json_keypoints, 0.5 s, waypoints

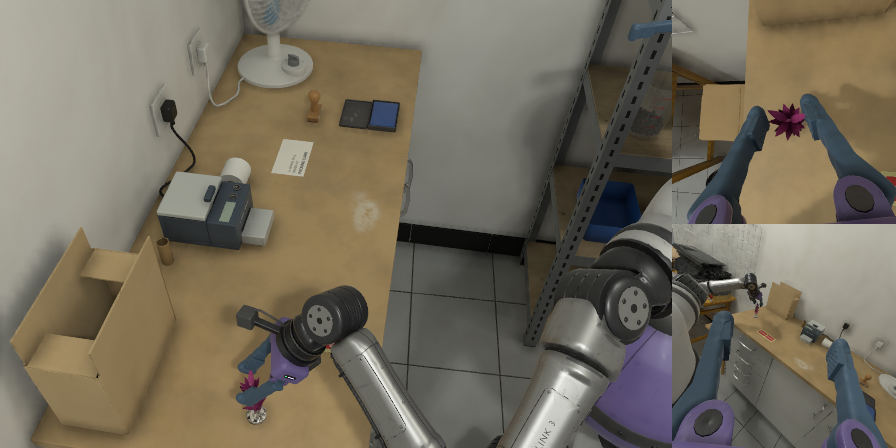R 282 -114 428, 18 98 -7, 98 -18 4, 100. L 315 676 113, 33 53 -78, 85 -53 0, 36. Camera -149 852 965, 56 -40 -72, -58 -81 1
{"right": {"points": [259.8, -231.8, 436.8, 223.0, -103.3, 426.0, 340.9, -125.1, 430.8]}, "left": {"points": [276.1, 612.4, 207.2, 339.2, 660.7, 113.0, 291.5, 690.5, 113.1]}}

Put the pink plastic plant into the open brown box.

{"right": {"points": [259.9, -231.8, 436.7, 223.0, -103.3, 425.9, 340.9, -125.1, 430.7]}, "left": {"points": [276.2, 610.9, 235.0, 334.8, 662.3, 140.9, 296.5, 686.2, 141.0]}}
